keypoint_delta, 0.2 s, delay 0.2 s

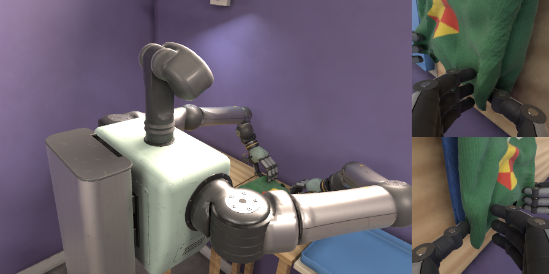R 407 711 995, -34 74 59, -38 -68 63, 28, tips 0 -23 145, 23 22 146, 0 23 146, -23 23 146. L 317 728 1148, 47 72 -51, -49 70 53, 9, tips 0 11 141, 23 -15 145, 0 -15 145, -23 -14 145. Base. Camera 788, 3 43 90, 100 -6 0

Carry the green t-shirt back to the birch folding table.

R499502502495492507504508492t500506500i500493500m500493500r500495500 L500501499505494495496507505t500494498i500504499m500505499r500504499 B500500500
